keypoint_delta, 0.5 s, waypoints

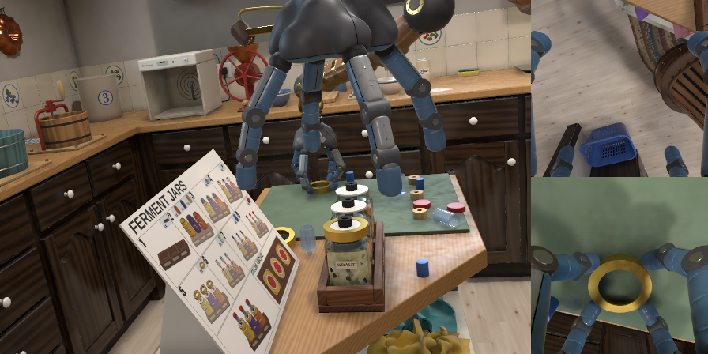R 97 459 1522, 0 100 0, -78 0 63, 75, tips 0 -45 179, 48 0 179, 0 49 179, -49 0 179. L 66 146 576, 0 100 0, -24 0 97, 195, tips 0 110 179, 110 0 179, 0 -110 179, -110 0 179. Base. Camera 491, -4 26 96, 99 14 0

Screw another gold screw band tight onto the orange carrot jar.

R500488499487499512515499488t500517495i479500493m500480494r521500493 L500500500499500501499500501 B500500500
